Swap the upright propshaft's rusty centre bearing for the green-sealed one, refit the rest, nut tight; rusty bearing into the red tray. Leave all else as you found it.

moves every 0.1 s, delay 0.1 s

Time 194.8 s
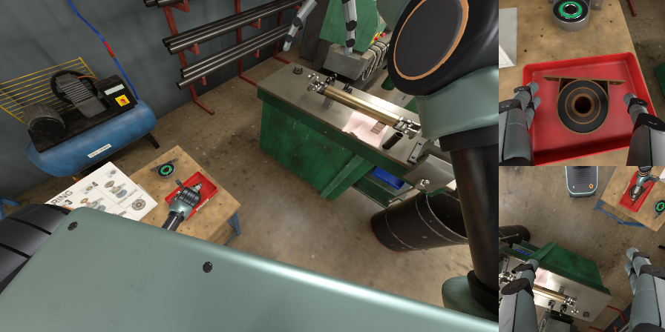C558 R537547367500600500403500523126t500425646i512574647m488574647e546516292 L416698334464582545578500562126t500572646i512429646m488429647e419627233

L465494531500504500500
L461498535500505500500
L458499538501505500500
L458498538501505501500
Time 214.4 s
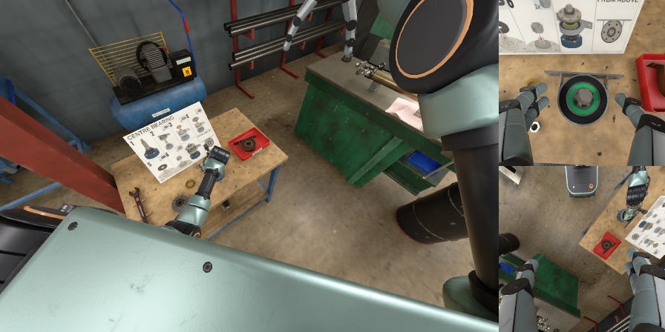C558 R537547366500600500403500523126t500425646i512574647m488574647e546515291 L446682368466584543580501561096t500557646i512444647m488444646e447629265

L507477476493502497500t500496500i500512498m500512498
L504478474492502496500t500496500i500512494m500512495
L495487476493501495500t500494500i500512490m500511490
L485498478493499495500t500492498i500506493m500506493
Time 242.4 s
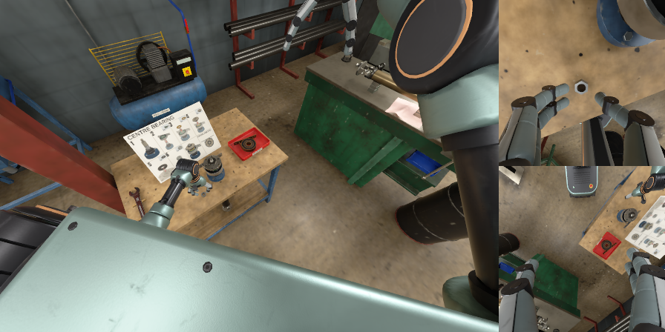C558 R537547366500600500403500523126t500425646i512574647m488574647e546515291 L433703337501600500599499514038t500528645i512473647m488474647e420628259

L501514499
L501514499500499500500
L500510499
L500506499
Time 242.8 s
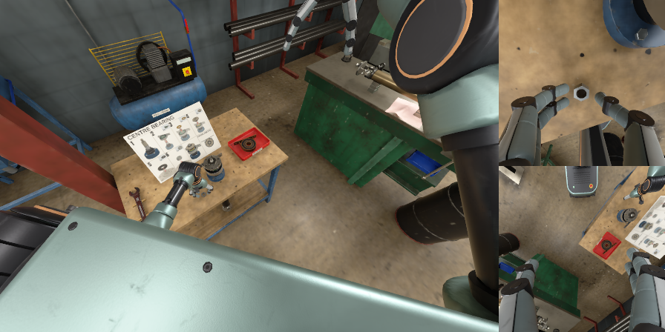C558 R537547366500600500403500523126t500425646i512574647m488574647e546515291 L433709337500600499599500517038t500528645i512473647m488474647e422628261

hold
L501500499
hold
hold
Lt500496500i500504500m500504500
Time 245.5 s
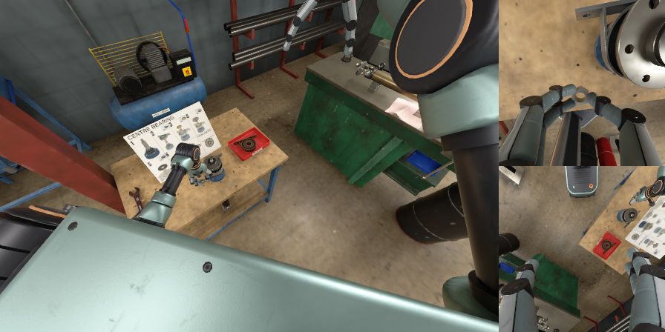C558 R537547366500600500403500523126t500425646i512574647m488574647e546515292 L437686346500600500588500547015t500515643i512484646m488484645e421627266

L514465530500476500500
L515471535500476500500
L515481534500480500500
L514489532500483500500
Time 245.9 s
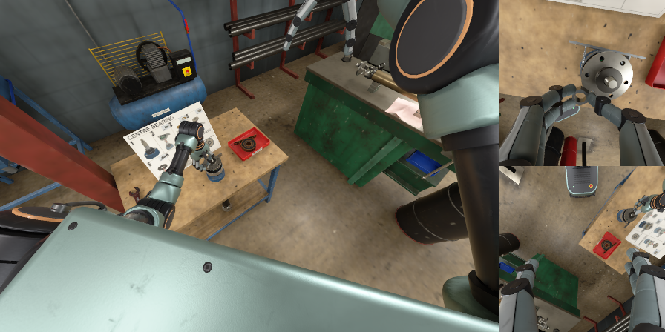C558 R537547366500600500403500523126t500425646i512574647m488574647e546515291 L442672360500600500567500574015t500515643i512484646m488484645e427623280

L511495523500488500500
L507496514500493500500t500477489i500520491m500519492
L504497505
L501498500501499500500
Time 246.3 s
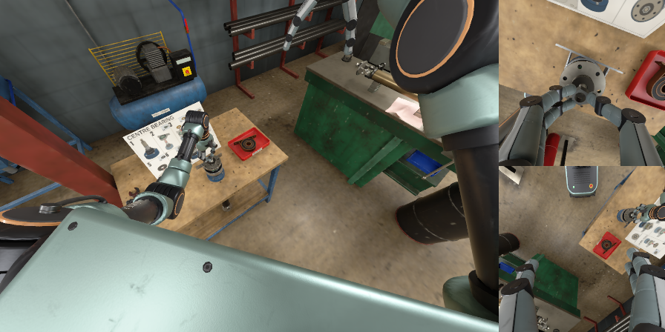C558 R537547366500600500403500523126t500425646i512574647m488574647e546515291 L446670369500600499555500583015t500515644i512484646m488484645e433619290

hold
hold
Lt500478489
L501499499m500518493
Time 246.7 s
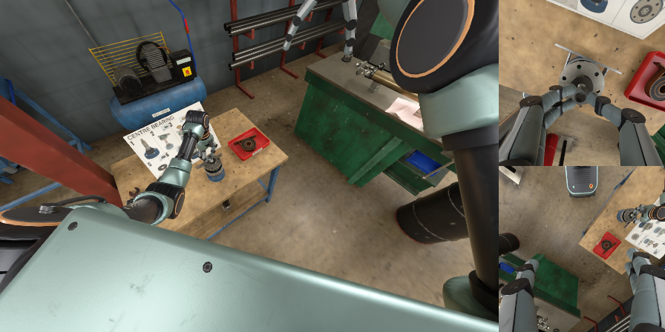C558 R537547366500600500403500523126t500425646i512574647m488574647e546515291 L446670370500600500555500584015t500515644i512484646m488484645e434619291

hold
hold
L501499498500500501500
L501501499499500502500
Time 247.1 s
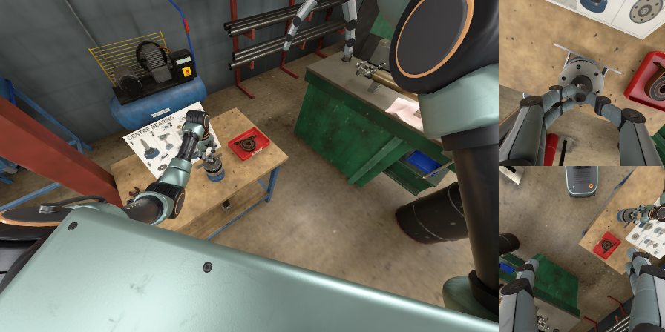C558 R537547366500600500403500523126t500425646i512574647m488574647e546515291 L446670370500600500555500584015t500515644i512484646m488484645e434618291

L502503500499500502500
L501504500
L501504499
L501504498
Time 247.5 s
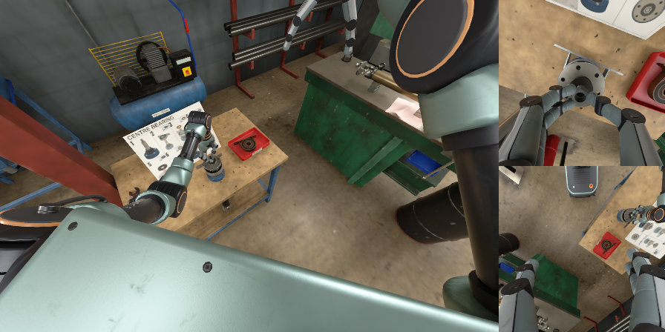C558 R537547366500600500403500523126t500425646i512574647m488574647e546515291 L446672370498600499555502584015t500515644i512484646m488484645e435618291

L501504498
L500504498
L500504499
hold
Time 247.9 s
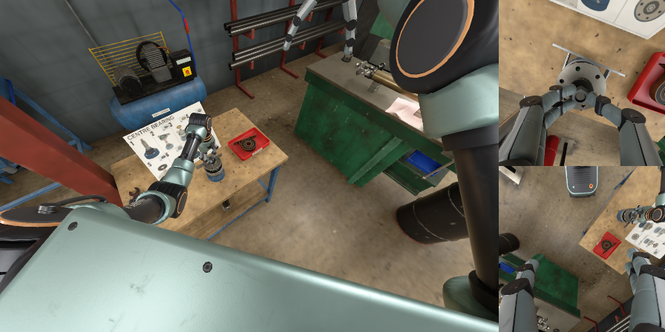C558 R537547366500600500403500523126t500425646i512574647m488574647e546515291 L446674370498600499555502584015t500516644i512484645m488484645e436618291

L501498498
hold
hold
hold
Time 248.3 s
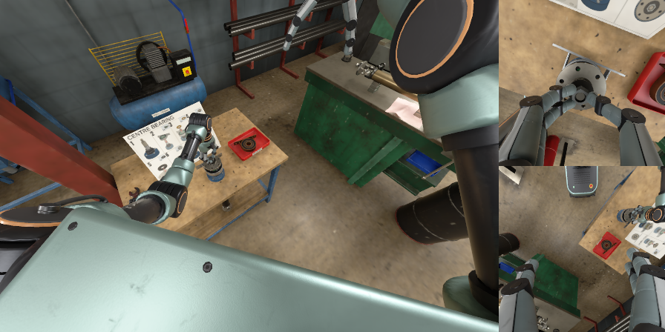C558 R537547366500600500403500523126t500425646i512574647m488574647e546515291 L446674370498600499555502584015t500516644i512484646m488484645e436618291

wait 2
Lt500486494i500512495m500511496
Lt500498499i500502499m500502499
Lt500501500i500499500m500499500
Lt500502500i500498500m500498500
Lt500503500i500497500m500497500
Lt500506500i500494500m500494500
L500499497t500515500i500485500m500484500
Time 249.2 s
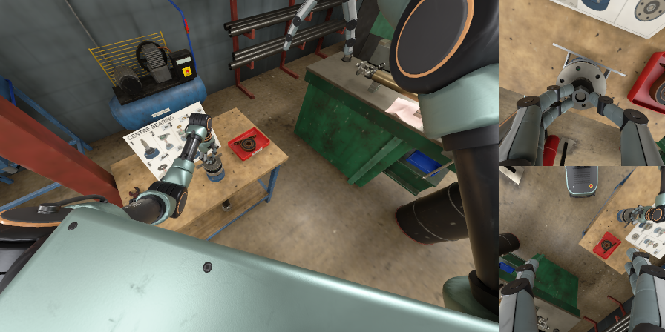C558 R537547366500600500403500523126t500425646i512574647m488574647e546515291 L446674370498600499555502584022t500519644i512480646m488481646e436618291

L498499496t500513501m500487501
L496500494501500499500i500492501
L496500492t500504501
L496500492501500499500
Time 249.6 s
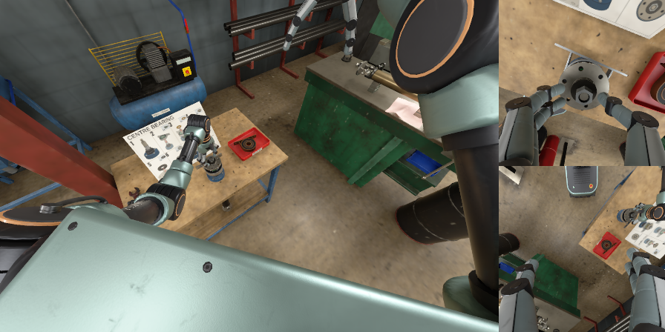C558 R537547366500600500403500523126t500425646i512574647m488574647e546515291 L445675368499600500555501584049t500533645i512467647m488468647e434619290

L496499494
L497499494
L498499491
L503499486
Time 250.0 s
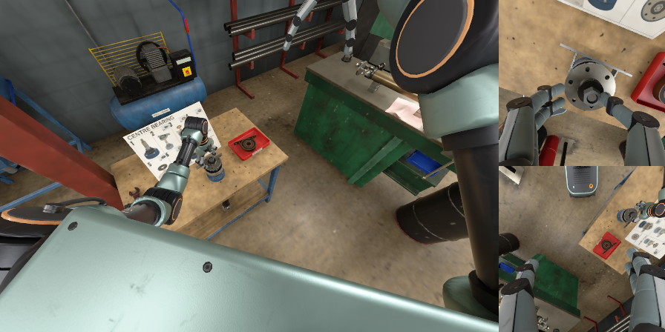C558 R537547366500600500403500523126t500425646i512574647m488574647e546515291 L444675366500600501555500584052t500536646i512467647m488467647e432620287

L507499481
L503499479t500494500
L495499481t500494499
L485499491t500493499
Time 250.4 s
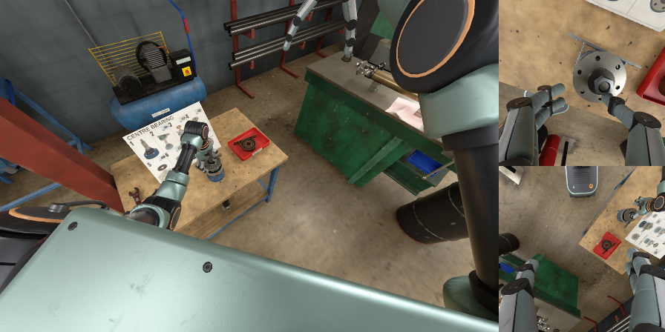C558 R537547366500600500403500523126t500425646i512574647m488574647e546515291 L445675359500600501555500584053t500537646i512467647m488467647e431623281

L479500501
L479500511
L483499519500499500500
L495500520t500504501
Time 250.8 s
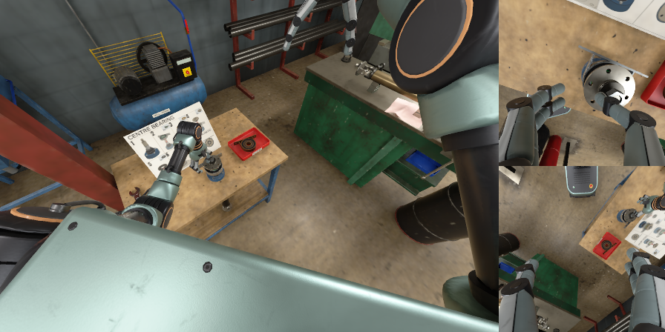C558 R537547367500600500403500523126t500425646i512574647m488574647e546515292 L437675361500600500555500583043t500528644i512467647m488467647e426623282

L507500516t500506501
L517498505t500505501
L522497495t500505501
L522497485t500504501
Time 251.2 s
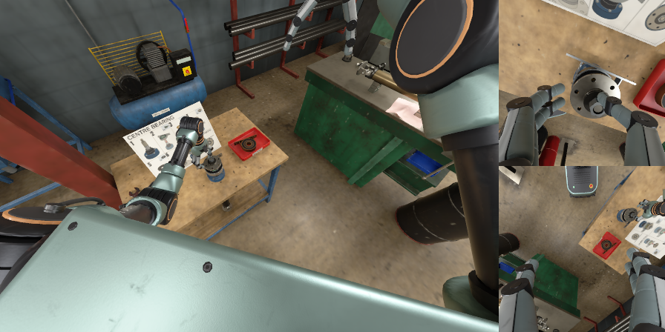C558 R537547366500600499403500523126t500425646i512574647m488574647e547515290 L440675366499600500554500584050t500534646i512467647m488467647e429620286

L517498477t500499500
L505499477
L494500482t500495499
L484500493t500495499
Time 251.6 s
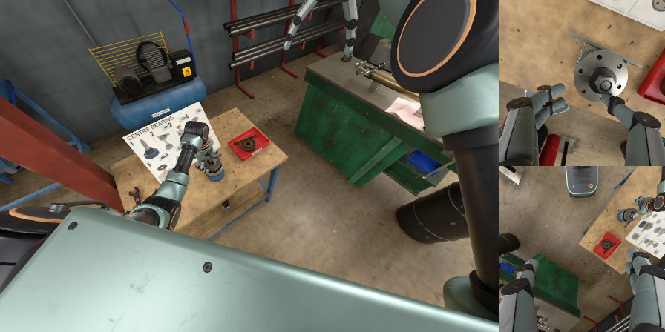C558 R537547366500600500403500523126t500425646i512574647m488574647e545515291 L444675359500600500555500584053t500537646i512467647m488467647e430623282

L480500503t500497500
L480500512t500498500
L484499520
L495499520t500506501
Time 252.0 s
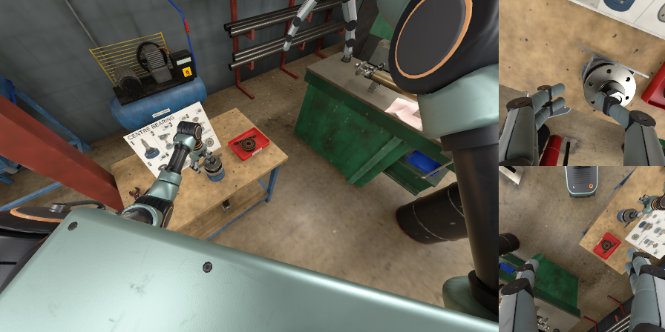C558 R537547367500600500403500523126t500425646i512574647m488574647e546515292 L437675361500600500555500584044t500528645i512467647m488467647e426623282

L507499515t500508501
L518499506t500508501
L523498496t500505500
L522497485
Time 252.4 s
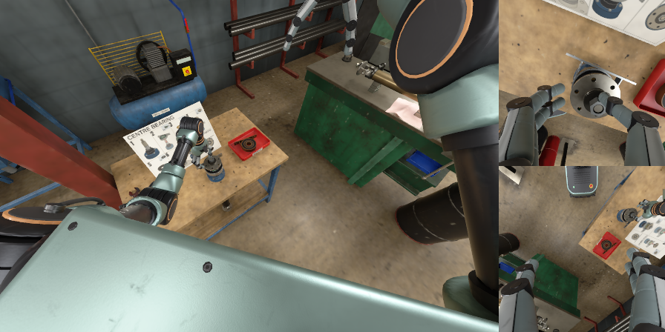C558 R537548366500600499403500523126t500425646i512574647m488574647e547515290 L440675366500600500554500584052t500536646i512467647m488467647e429620286

L516498478
L505499478t500496500
L494500483t500495500
L485499494t500495500
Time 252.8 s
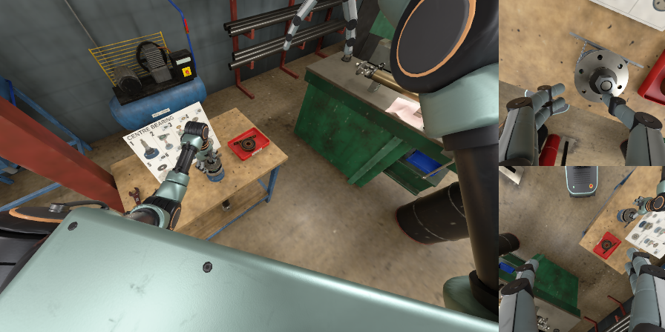C558 R537547366500600500403500523126t500425646i512574647m488574647e546515291 L444675359500600500555500584054t500538646i512467647m488467647e431623282

L480499503
L479500512t500497500
L481499520t500501500
L495500520t500506501
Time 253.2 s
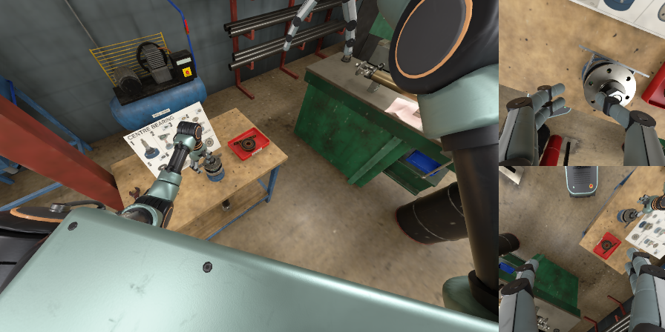C558 R537547367500600500403500523126t500425646i512574647m488574647e546515292 L437675361500600500555500583044t500528645i512467647m488467647e425623282

L505500517t500507501
L509498509t500507501
hold
hold
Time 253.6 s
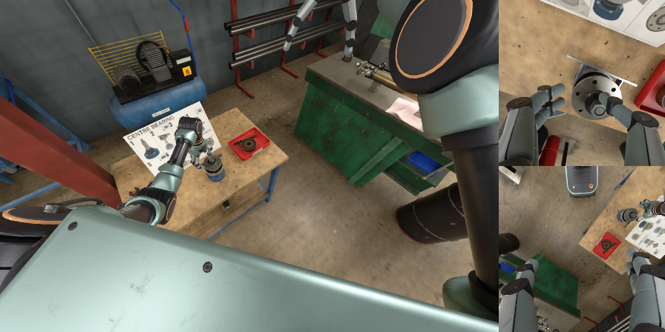C558 R537548366500600499403500523126t500425646i512574647m488574647e546515291 L438675366500600500555500584051t500535646i512467647m488467647e428620286

hold
L510499496
L519499493t500498500
L523499486
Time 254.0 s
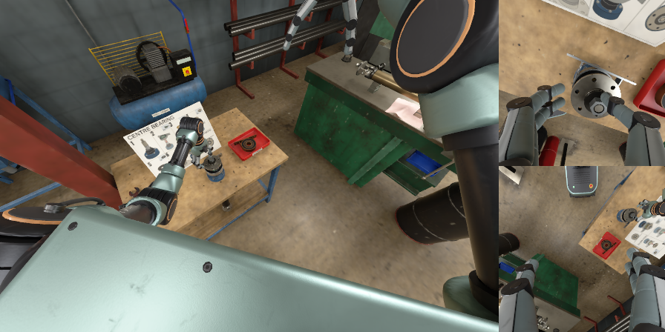C558 R537547366500600500403500523126t500425646i512574647m488574647e547515291 L440675366500600500554500584054t500538646i512467647m488467647e429620287

L519499479t500495499
L507499478t500492499
L494499482t500492499
L483499492
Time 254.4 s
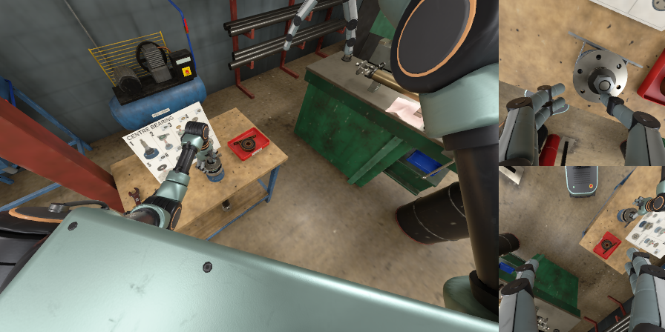C558 R537547366500600500403500523126t500425646i512574647m488574647e545515291 L444675359500600500555500584050t500534645i512467647m488467647e430623281

L479499502t500500499
L479500512t500502500
L485500519t500505501
L497500520t500507502
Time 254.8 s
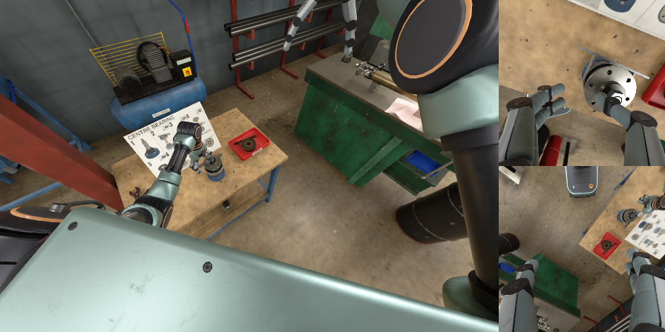C558 R537547367500600500403500523126t500425646i512574647m488574647e547515292 L437675361500600500555500584045t500529644i512467647m488467647e426623282

L508499515t500506501
L518498505t500506501
L523497495t500505501
L521498485
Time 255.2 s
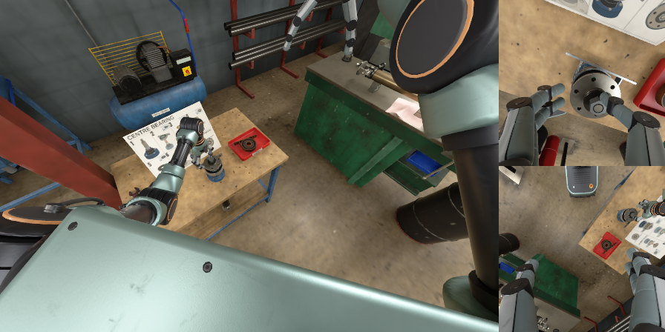C558 R537547366500600499403500523126t500425646i512574647m488574647e547515291 L440675366500600500554500584053t500537646i512467647m488467647e429620286

L516499479t500498500
L505499479t500495500
L495499483t500494499
L484499493t500494499
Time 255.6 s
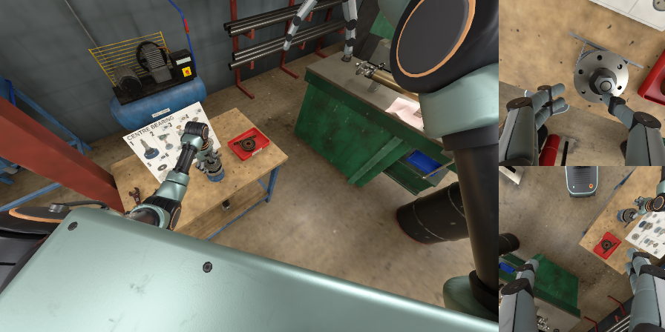C558 R537547366500600500403500523126t500425646i512574647m488574647e546515291 L445675359500600500555500584054t500538646i512467647m488467647e431623282

L480499502
L479500512
L482499520t500501500
L495500520t500505501
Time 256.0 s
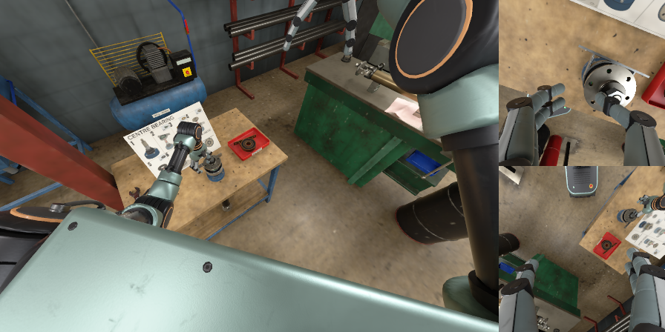C558 R537547367500600500403500523126t500425646i512574647m488574647e546515292 L437675361500600500555500583044t500528644i512467647m488467647e425623282

L507500516t500507501
L518498506t500507501
L522497498
L523498501
